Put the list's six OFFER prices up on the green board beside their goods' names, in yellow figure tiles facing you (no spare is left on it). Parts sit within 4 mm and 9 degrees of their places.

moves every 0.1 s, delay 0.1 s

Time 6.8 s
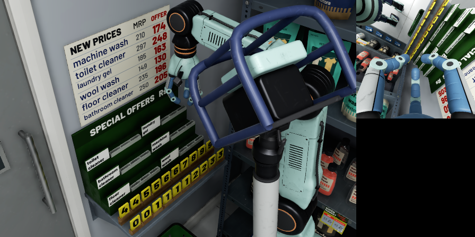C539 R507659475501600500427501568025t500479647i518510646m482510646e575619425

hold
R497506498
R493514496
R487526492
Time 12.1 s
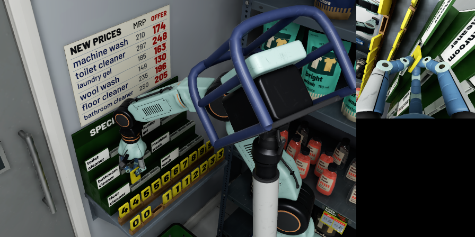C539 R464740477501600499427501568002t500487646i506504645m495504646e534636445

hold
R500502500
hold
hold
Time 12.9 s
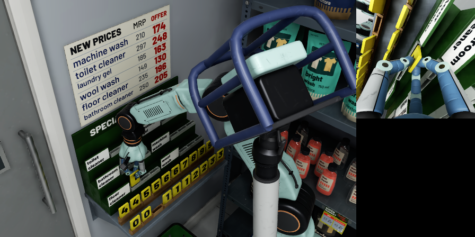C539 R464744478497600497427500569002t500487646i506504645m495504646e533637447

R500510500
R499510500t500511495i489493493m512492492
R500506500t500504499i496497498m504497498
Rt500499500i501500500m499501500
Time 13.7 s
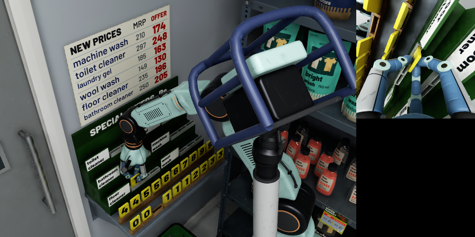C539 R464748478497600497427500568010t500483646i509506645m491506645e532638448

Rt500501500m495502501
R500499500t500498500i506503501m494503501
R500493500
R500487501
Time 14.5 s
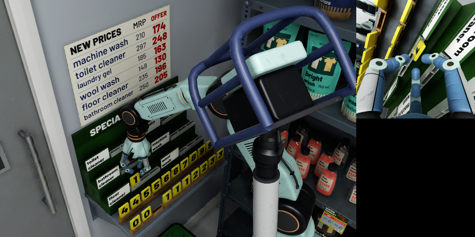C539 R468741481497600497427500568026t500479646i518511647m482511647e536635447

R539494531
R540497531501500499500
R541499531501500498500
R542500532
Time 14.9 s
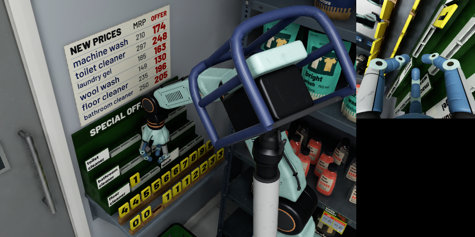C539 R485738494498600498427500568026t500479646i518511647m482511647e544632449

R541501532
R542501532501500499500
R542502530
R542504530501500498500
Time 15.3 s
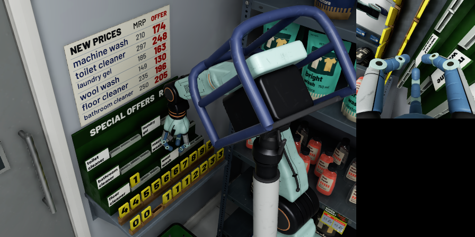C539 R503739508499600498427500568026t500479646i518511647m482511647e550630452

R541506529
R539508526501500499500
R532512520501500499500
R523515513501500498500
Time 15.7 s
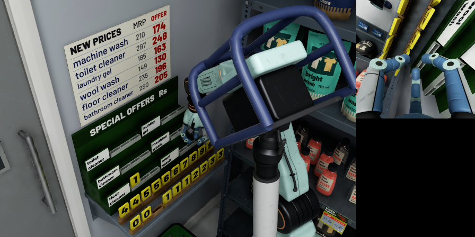C539 R520742520500600499427501568026t500479646i518511647m482511647e555631457

R512515506
R504512502
R501506500
hold
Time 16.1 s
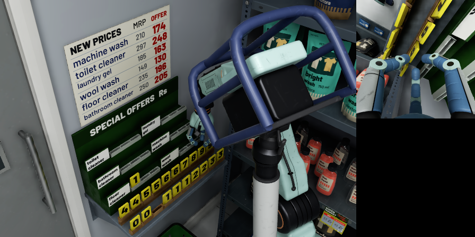C539 R525747523501600499427502568026t500479646i518511647m482511647e555633460

hold
hold
R499507499
R499513499
R499514499
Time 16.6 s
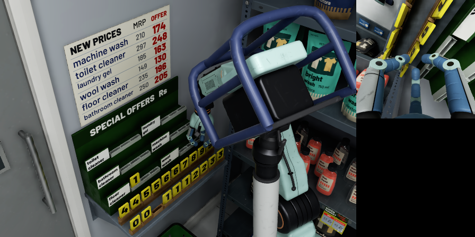C539 R525748522501600499427501568026t500479646i518511647m482511647e554633461

R500511500t500504500i496497500m505497500
R500508500
R500506500t500504500i496497500m505497500
Rt500504500i496497500m505497499
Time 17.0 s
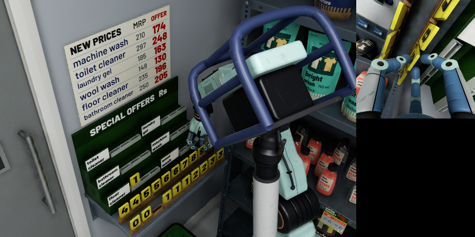C539 R525754522501600499427502568020t500482646i516509647m485509647e553635463

Rt500504501i496498500m505497500
Rt500504500i495498500m505497500
Rt500505500i495498500m504497500
Rt500500499i495497500m505496500
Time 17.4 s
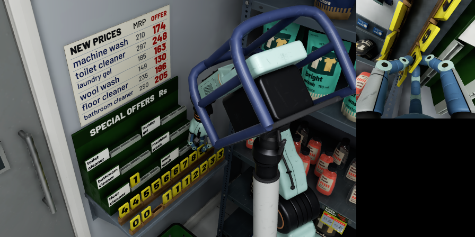C539 R525754522501600499427501568010t500486647i511507647m490506647e553635463

R500499500i495496499m506496499
R500494500t500500499i495496499
R500486500t500509497i494496496m506496495
R499472500500500501500t500514494i487493491m513492490
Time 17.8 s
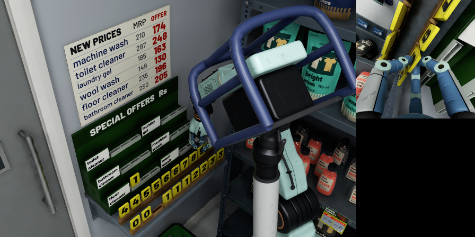C539 R525753522501600499427501568005t500485647i507504647m494504648e553634463

R497461499t500517492i483490487m518489486
R491457495
R483459491
R473467484m516489488
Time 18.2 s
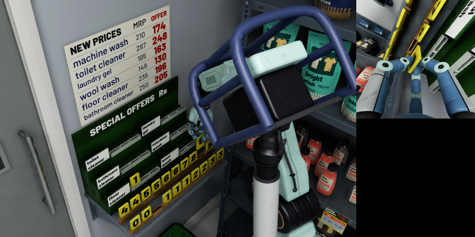C539 R523738522500600500427500568002t500487647i506504646m495504646e557630456

R464478479
R459489475499500501500
R458497473
R458503471
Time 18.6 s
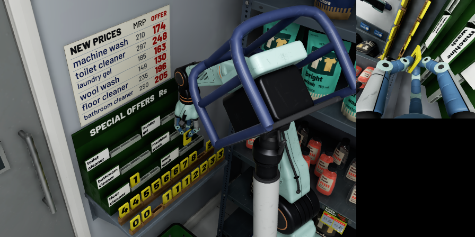C539 R509728513500600499427501568002t500488647i506504646m494504646e555628450

R458507471
R459510471
R459513471499500501500
R461516473
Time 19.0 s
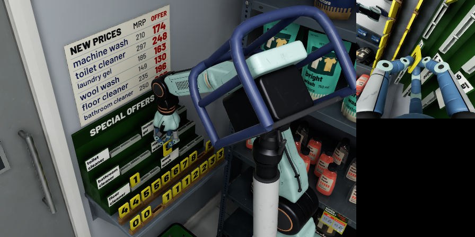C539 R490730500500600499427501568002t500488647i506504646m494504646e549629448

R463518474
R472519479
R479520484500500502500
R488516491m516490489
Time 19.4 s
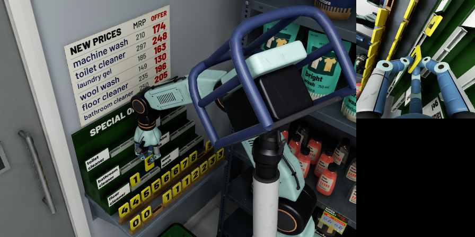C539 R475738489500600499427501568002t500488647i506504646m494504646e540634448

R496511497
R500506500m517489488
Rt500515492
hold
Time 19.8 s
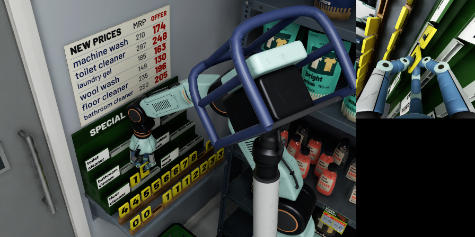C539 R472743487498600499427500568002t500488647i506504646m495504646e537635449

hold
R500502499500500499500
R499504499
R499506499501499499500
R500508500
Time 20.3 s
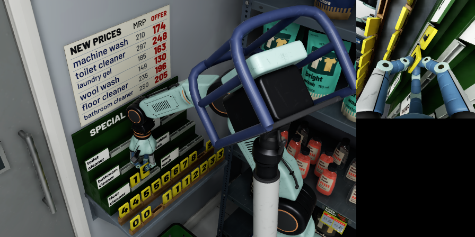C539 R472744486499600499427500568002t500488647i506504646m495504646e536636449

R500509500
R500509500t500512494i488492492m513492491
R500506500t500504498i496497497m505497497
Rt500499500i501500500m499500500
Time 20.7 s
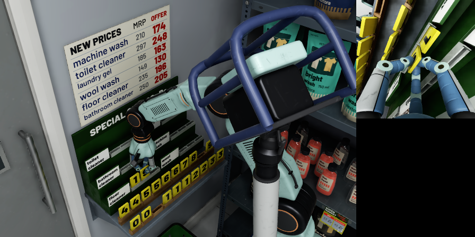C539 R472748486500600500426500568002t500488647i506504646m495504646e535637450

R500500500t500497500i502501500m497501500
Rt500495500i504502500m496502500
Rt500494500i507503500m492504500
Rt500496500m493503500
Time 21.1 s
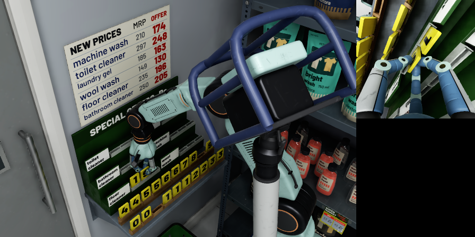C539 R472748486500600500426500568008t500484647i508506646m492506647e535637450

Rt500501500i505502500
R500499500t500499499i506503500m495502500
R500493500m496502500
R501485500t500498500
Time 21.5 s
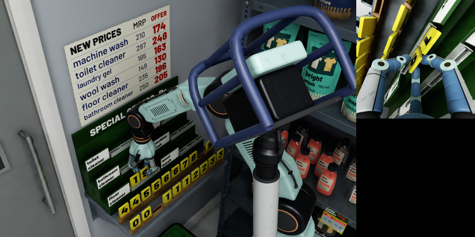C539 R472748486500600500427500568020t500481647i515509646m485509647e535637450

R505480500
R511480500500501499500
R523491499
R534503499
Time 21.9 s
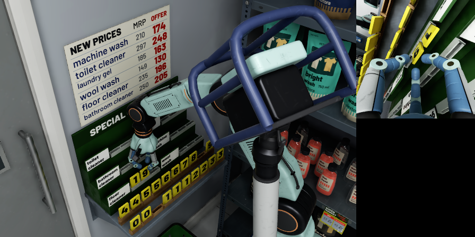C539 R474741486500600500427500568026t500479647i518511646m482510647e539634448

R535512500
R530516500
R519516500500500499500
R508512500
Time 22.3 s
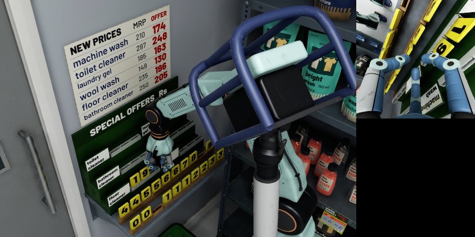C539 R488744486500600500427500568026t500479647i518511646m482511647e546630446

R502506500
R500502500
hold
R500500500
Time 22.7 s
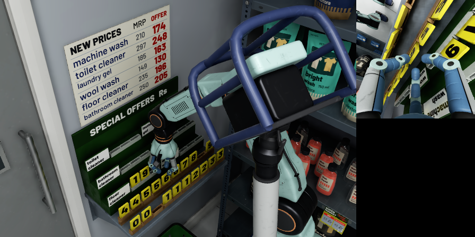C539 R490748486501600500427501568026t500479647i518511646m482511647e545630447

R500501500
R500506500
R500511500
R500512500
R500511500t500505500i496498500m504497500
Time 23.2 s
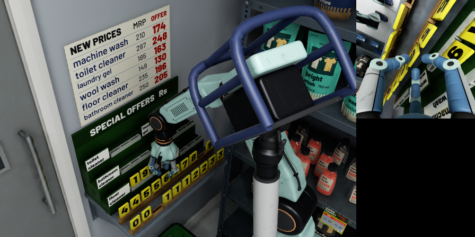C539 R491751486501600500427501568026t500479647i518511646m482511647e544631448

R500509500
R500506500t500505500i496498500m504497500
Rt500505500i496497500m505498500
Rt500505500i496497500m505498500
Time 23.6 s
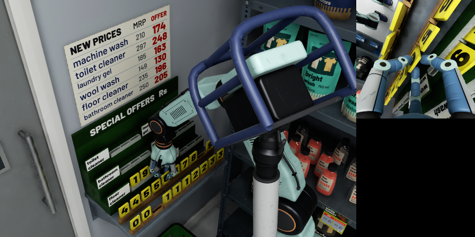C539 R490754486501600500427501568016t500485647i515509646m486508647e542633449

Rt500505500i496497500m505498500
R500500500t500500499i496498500m505497500
Ri500500499m505496499
Rt500500499i501500499m506496499
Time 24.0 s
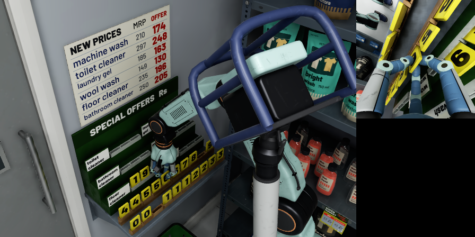C539 R491754486501600500427501568009t500486647i511507647m491506648e542633449

Rt500504499i496498499m503497498
Rt500510496i489494495m508494494
Rt500515492i483490490m514491489
Rt500515492m515489488
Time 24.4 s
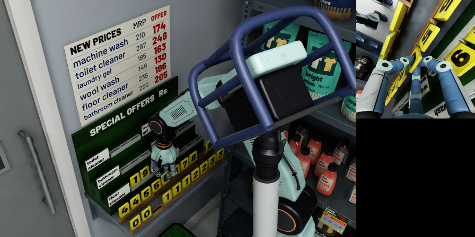C539 R491754486501600500427501568003t500487647i507505645m494505646e542633449

Rm514489489
R500499500
R500492500i488490492
R499484501m513489490
R494475505
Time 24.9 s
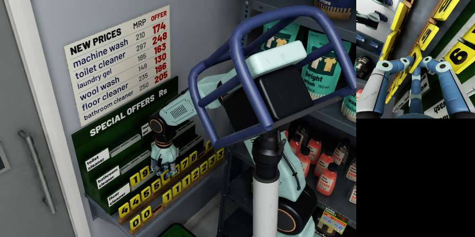C539 R490752486501600500427501568002t500488646i506505645m495505646e543632449

R488470510
R481478516500500501500
R477489519
R482500515
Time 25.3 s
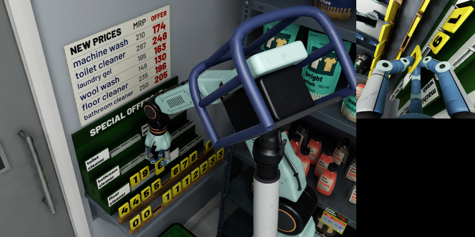C539 R484742491500600500427500569002t500488646i506505645m495504646e544631448

R490506509i489490491m512488490
R496505504
hold
hold
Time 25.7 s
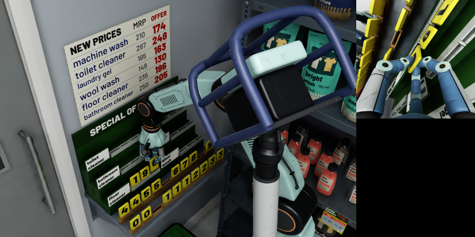C539 R480743495500600500427500569002t500488646i506504645m494504646e540635451

hold
R500502500499499501500i490489492m512488491
R501504500
R501506500
R500508499
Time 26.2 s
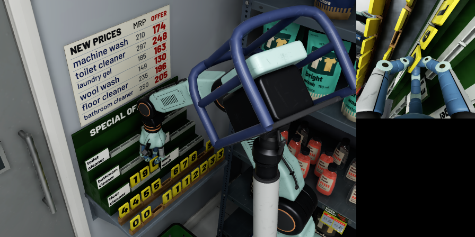C539 R480744495499600499427500568002t500487646i506504645m495504646e540635451

R500510500i486492491m515491489
R500510500t500511494i489494493m512493492
R500506500t500504499i496498498m504497498
Rt500499500i501500500m499500500
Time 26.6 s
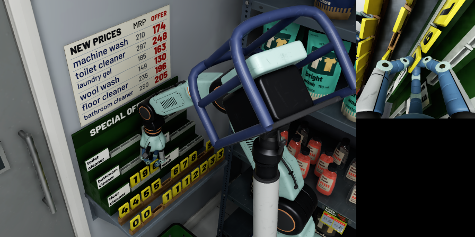C539 R480748495499600499427500568002t500487646i506504645m495504646e539636453

Rt500497500i503501500m497501500
Rt500495500i504502500m496502500
Rt500495499i505502500m491504500
Rt500498499i505502501
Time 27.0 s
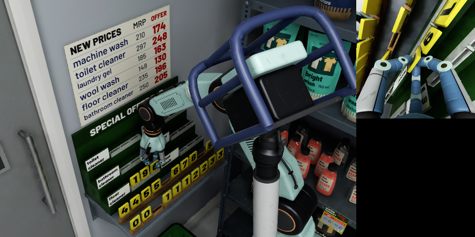C539 R480748495499600499427500568008t500484647i509506645m492506646e538636453

Rt500501500
R500499500t500498500i506503501m495503500
R500493500i505503501
R501486500m498501501
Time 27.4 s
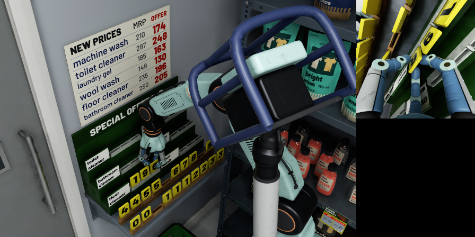C539 R480748495499600499427500568019t500481646i514508646m484509646e538636453

R505484499
R510486498500500499500
R523494495
R536503491
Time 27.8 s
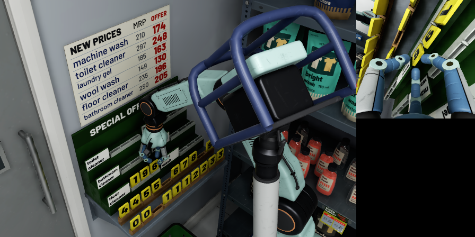C539 R482742494500600499427500568025t500479646i518510647m482511647e542633450

R543510488500501499500
R545515486
R538516486
R531515487
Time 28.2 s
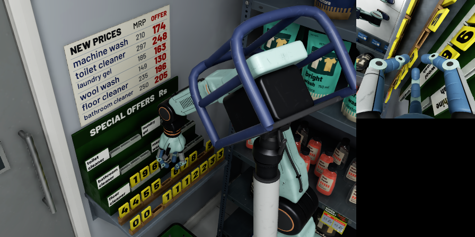C539 R500746490500600499427501568025t500479646i518510647m482510647e551628446

R519513491500500499500
R509510496
R503506499
hold
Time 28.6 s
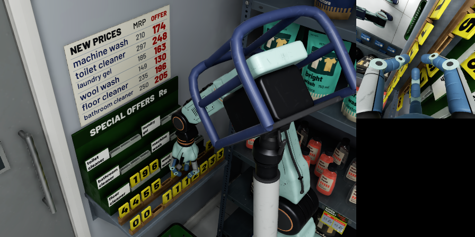C539 R509751486501600499427501568025t500479646i518510647m482510647e553626445

hold
hold
hold
hold
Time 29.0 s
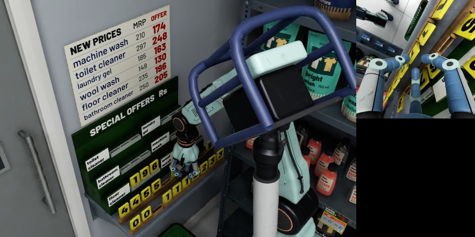C539 R509752486501600499427501568025t500479646i518510647m482510647e553627445

hold
hold
R500505499
R500511499
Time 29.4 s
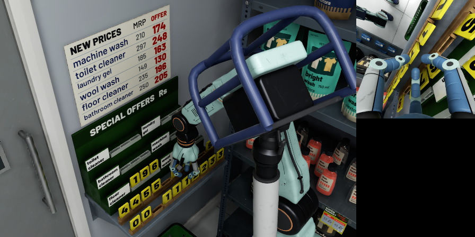C539 R509752486501600499427501568025t500479646i518510647m482510647e553627445

R499513500
R499511500t500504500i496498500m505497499
R500508500
R501506500t500504500i496497500m505497500
